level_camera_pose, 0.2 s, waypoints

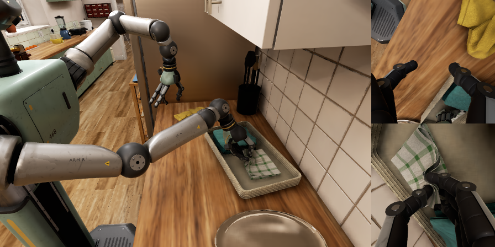R 227 561 610, 51 85 -15, -79 53 32, 1, tips 0 -9 146, 23 -1 145, 0 10 149, -23 3 147. L -82 425 862, -1 100 0, 82 1 58, 48, tips 0 34 145, 23 -101 130, 0 -32 147, -23 -101 131. Base. Camera 1524, -2 55 84, 100 4 0
R557640403551585485421553532001t500500500i500500500m500500500r500500500 L479606465499600500582501558048t500500500i500500500m500500500r500500500 B500500500

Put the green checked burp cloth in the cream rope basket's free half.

R556641403551585485421553532000t500509496m500491497r500497499 Li500499499r500497497
